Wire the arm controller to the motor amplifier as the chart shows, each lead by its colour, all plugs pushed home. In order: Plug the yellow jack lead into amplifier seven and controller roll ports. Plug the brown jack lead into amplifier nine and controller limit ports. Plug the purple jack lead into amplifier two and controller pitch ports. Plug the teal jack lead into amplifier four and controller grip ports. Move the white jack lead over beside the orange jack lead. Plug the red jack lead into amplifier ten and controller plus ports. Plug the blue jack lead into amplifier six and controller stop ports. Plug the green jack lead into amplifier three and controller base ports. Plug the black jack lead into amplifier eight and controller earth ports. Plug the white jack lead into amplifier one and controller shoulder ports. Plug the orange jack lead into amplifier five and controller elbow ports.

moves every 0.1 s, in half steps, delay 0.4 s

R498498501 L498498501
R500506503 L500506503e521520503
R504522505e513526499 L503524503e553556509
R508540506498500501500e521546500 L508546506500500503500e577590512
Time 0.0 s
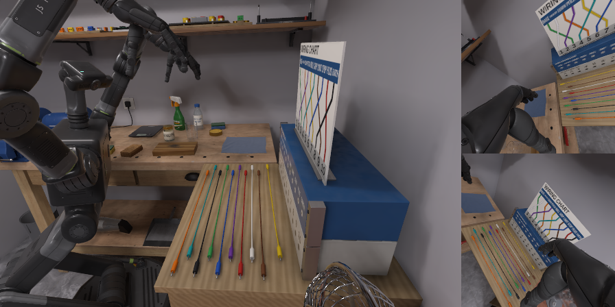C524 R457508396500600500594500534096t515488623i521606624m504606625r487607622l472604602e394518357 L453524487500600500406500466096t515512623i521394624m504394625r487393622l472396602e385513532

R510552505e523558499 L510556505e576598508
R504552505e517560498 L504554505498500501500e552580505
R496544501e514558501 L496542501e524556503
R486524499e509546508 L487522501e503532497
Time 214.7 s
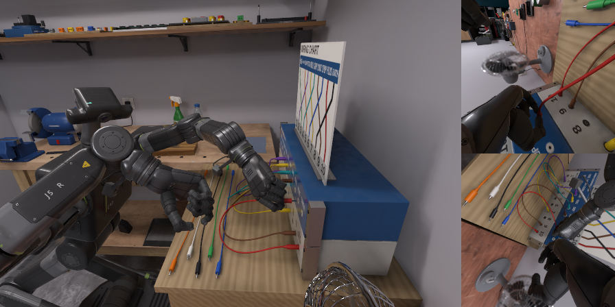C524 R483577341551556435560531574012t517528607i517566608m506543574r490541566l479539559e397570303 L532591379581558500511485598001t517465606i518443608m507455563r490457555l478458551e460568470

hold
Lt501491496
L500498503t501490495i502509495
Lt501488494i502510494
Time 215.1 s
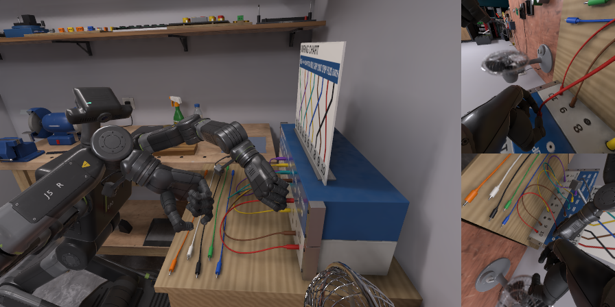C524 R483577341551556435560531574012t517528607i517566608m506543574r490541566l479539559e397570303 L533590379581558500511485598001t517465606i518443608m507455563r490457555l478458551e460569469

L503500503t501487493i502512493
L504500505t501486492
Li501513492
hold
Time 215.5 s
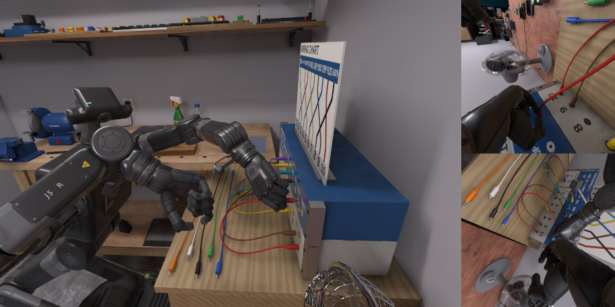C524 R483577341551556435560531574012t517528607i517566608m506543574r490541566l479539559e397570303 L533590379581558500511485598001t517465606i519443608m507455563r490457555l478458551e460569469

Lt503486492
hold
hold
hold
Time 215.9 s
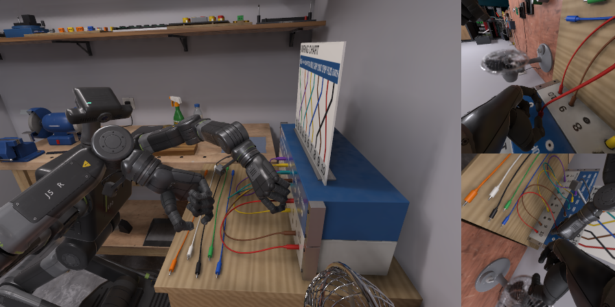C524 R483577341551556435560531574012t517528607i517566608m506543574r490541566l479539559e397570303 L533591379581558500511485598000t516464606i522444608m507455563r490457555l478458551e460569469

L507496505t503483490i503514491
L513496502t504479486i504518487l500501500
L513498502i504519487
Lt503478485
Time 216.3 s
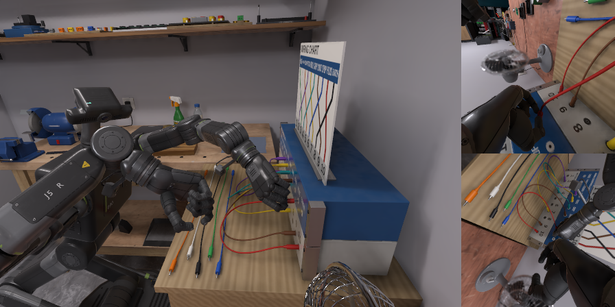C524 R483577341551556435560531574012t517528607i517566608m506543574r490541566l479539559e397570303 L533591379581558500511485598000t517465607i519444608m507455563r490457555l478458551e460569469

hold
hold
L510498505
L514498507
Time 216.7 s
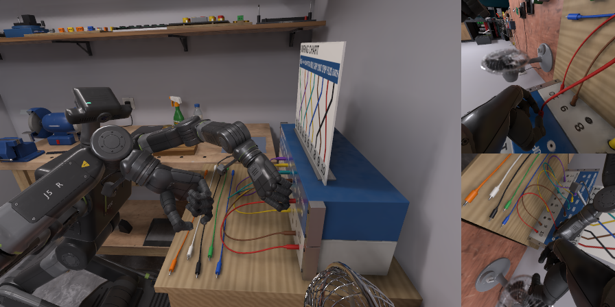C524 R483577341551556435560531574012t517528607i517566608m506543574r490541566l479539559e397570303 L535590379581559500511485598000t518464606i519444608m507455563r490457555l478458551e460570467

L514498507
hold
hold
L515500508
L518498508
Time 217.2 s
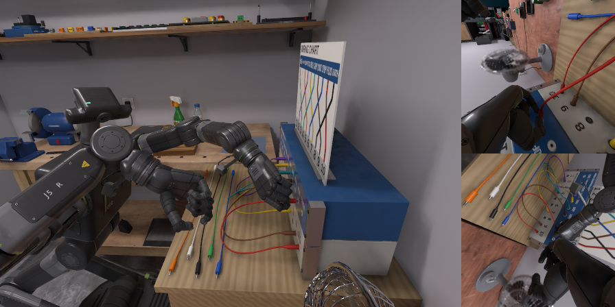C524 R483577341551556435560531574012t517528607i517566608m506543574r490541566l479539559e397570303 L535590379581559500511485598000t518464606i519443608m507455563r490457555l478458551e460570467

L516500510
hold
hold
L516500510
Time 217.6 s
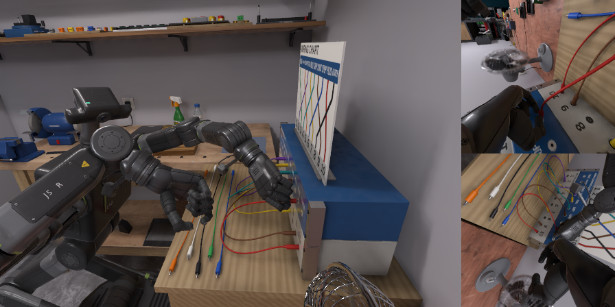C524 R483577341551556435560531574012t517528607i517566608m506543574r490541566l479539559e397570303 L535590379581559499511485598000t518464606i519443608m507455563r490457555l478458551e460571466

L519500510
L518500511
hold
hold
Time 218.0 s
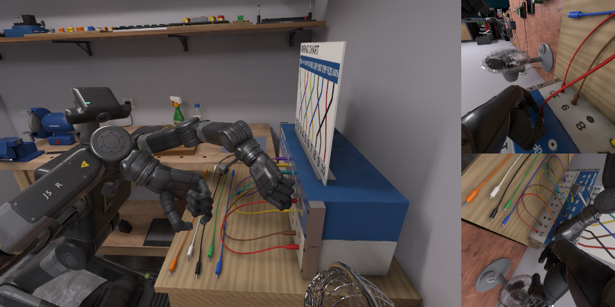C524 R483577341551556435560531574012t517528607i517566608m506543574r490541566l479539559e397570303 L536590378581559499511485598000t519464606i519443608m507455563r490457555l478458551e460571466

L518500511
L519500510
L519502510t501480487i504520486
Lt502485491i503516490
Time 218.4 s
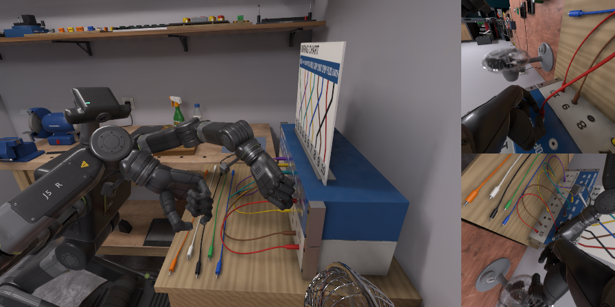C524 R482577341551556435560531574012t517528607i517566608m506543574r490541566l479539559e397570303 L536589378581559499512486598000t519464606i519443608m507455563r490457555l478458551e460571465

Lt499504504i499498503m500501503r500501503l501501502
Lt499500503i499501502m500502512r500503511l501503509
Lt500499503i500501502
L500498503500500500500t500498502i500501501
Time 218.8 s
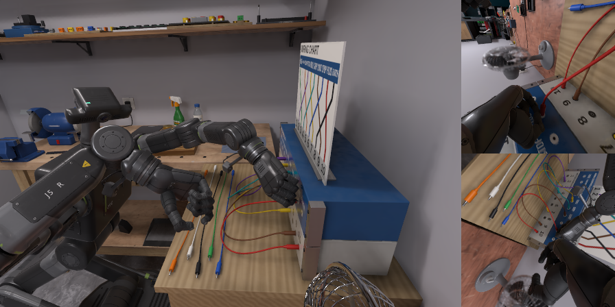C524 R483577341551556435560531574012t517528607i517566608m506543574r490541566l479539559e397570303 L539589379581558499511486598000t518458603i520448605m507455563r490457555l478458551e460571464

Lt501497499i501504498m500499501r500500501l500499501
Lt502488493i503513492m500500497r500500497l501499498
Lt503482486i504519485
Lm500500497r500500497l501500497
